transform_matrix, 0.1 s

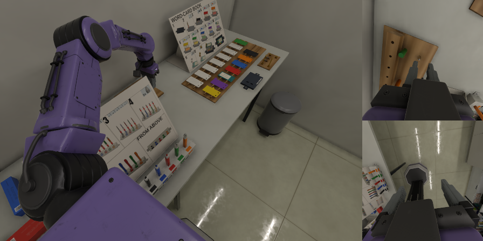R 380 -187 416, 0 0 -100, 0 -100 0, 94. L 544 548 80, -1 -1 -100, 13 -99 1, 26. Base. Head 36 54. Camera 109 44 671, 48 35 -81, 59 -81 0
right matrix: 1.000 0.002 0.001 0.380 0.002 -1.000 0.001 -0.187 0.001 -0.001 -1.000 0.416; gripper: 0.094
left matrix: 0.992 0.129 -0.006 0.544 0.129 -0.992 -0.006 0.548 -0.007 0.005 -1.000 0.080; gripper: 0.026
base: 0.000 0.000 0.000
head: 0.629 0.943

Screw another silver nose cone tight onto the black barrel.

right matrix: 1.000 0.002 0.001 0.380 0.002 -1.000 0.001 -0.188 0.001 -0.001 -1.000 0.416
left matrix: 0.980 0.198 0.001 0.541 0.198 -0.980 -0.001 0.556 0.001 0.001 -1.000 0.066
head: 0.626 0.941
